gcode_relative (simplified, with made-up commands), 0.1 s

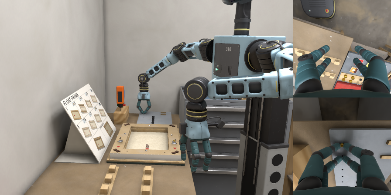R 310 -651 17, 1 4 -100, -96 29 0, 5, tips 19 -11 131, 19 11 131, -19 8 129, -19 -8 130. L 391 335 137, 0 0 -100, 0 100 0, 59, tips 18 38 131, 19 -38 131, -19 -38 131, -19 38 131. Base. Camera 715 1031 503, -24 -95 -22, -97 24 1

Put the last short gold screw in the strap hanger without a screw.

T1 G91 G1 X0.0 Y0.0 Z0.0 A0.0 B0.0 C0.0 S0.0
T1 M100 (ring) 0.0 -0.4 -1.0
T2 G91 G1 X0.0 Y0.0 Z0.0 A0.0 B0.0 C0.0 S59.6
